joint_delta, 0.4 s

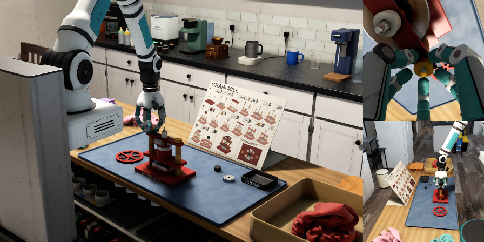R joints -14 37 114 0 29 -75, 521 117 177, 0 0 -100, 1 100 0, 33, tips 0 -25 147, 23 -8 147, 15 20 147, -15 20 147, -24 -7 146. Torso joints 880. Base. Camera -710 -1021 804, 73 59 -34, 63 -78 0

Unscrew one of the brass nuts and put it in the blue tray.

R500500499498503978499t500501500i500500500m500500500r500500500l500500500
